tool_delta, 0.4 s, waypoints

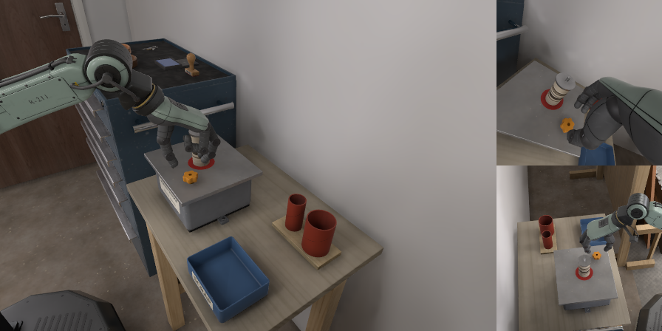R -128 391 594, 1 100 0, 90 -1 43, 51, tips 19 21 148, 31 91 150, 8 91 150, -14 51 73. Camera 593, 2 57 82, 100 -3 0

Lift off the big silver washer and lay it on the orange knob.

R519512434501500500520t500490500i500510500m500510500r501498507
